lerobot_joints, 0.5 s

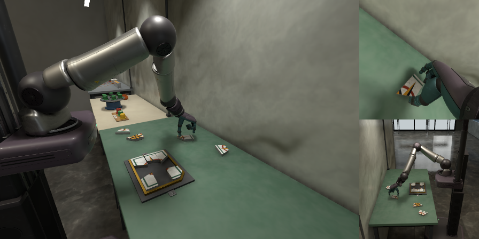R joints 14 65 50 101 59 -42 -80, 576 200 42, 1 0 -100, 99 14 1, 49, tips 15 3 124, 15 91 126, 6 43 74, -10 41 66, -21 39 60. Torso joints 778. Base. Camera 259 -557 425, 32 88 -35, 94 -34 0
{"j1.pos": 14.1, "j2.pos": 65.5, "j3.pos": 49.6, "j4.pos": 101.3, "j5.pos": 59.4, "j6.pos": -42.2, "j7.pos": -79.8, "grip.pos": 51, "thumb_x.pos": 14.8, "thumb_y.pos": 2.7, "thumb_z.pos": 124.4, "index_x.pos": 15.1, "index_y.pos": 90.6, "index_z.pos": 125.7, "middle_x.pos": 6.4, "middle_y.pos": 43.2, "middle_z.pos": 74.4, "ring_x.pos": -9.9, "ring_y.pos": 40.6, "ring_z.pos": 65.9, "little_x.pos": -21.1, "little_y.pos": 39.3, "little_z.pos": 59.8, "t1.pos": 778.5, "forward.pos": 0.0, "left.pos": 0.0, "turn_left.pos": 0.0}

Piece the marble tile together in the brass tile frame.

{"j1.pos": 13.3, "j2.pos": 68.4, "j3.pos": 48.2, "j4.pos": 100.4, "j5.pos": 55.6, "j6.pos": -42.4, "j7.pos": -77.1, "grip.pos": 44, "thumb_x.pos": 14.8, "thumb_y.pos": 7.7, "thumb_z.pos": 124.4, "index_x.pos": 15.1, "index_y.pos": 86.5, "index_z.pos": 125.7, "middle_x.pos": 6.4, "middle_y.pos": 43.2, "middle_z.pos": 74.5, "ring_x.pos": -10.0, "ring_y.pos": 40.8, "ring_z.pos": 65.6, "little_x.pos": -20.8, "little_y.pos": 39.4, "little_z.pos": 59.9, "t1.pos": 778.5, "forward.pos": 0.0, "left.pos": 0.1, "turn_left.pos": 0.0}
